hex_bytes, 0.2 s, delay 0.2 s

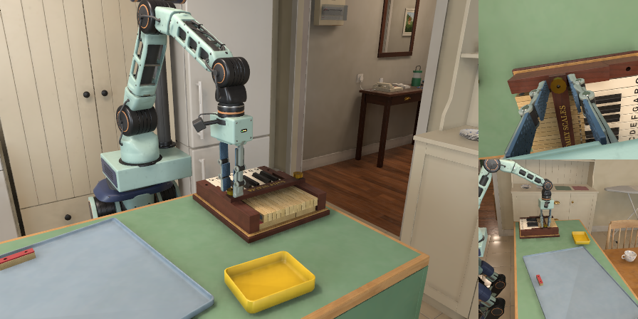R -20 363 859, 0 100 1, -63 -1 77, 38. Base. Camera 472, 0 32 95, 100 0 0

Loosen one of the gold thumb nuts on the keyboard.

7FC7FD7FD7FA7FDDC3B9D800800800
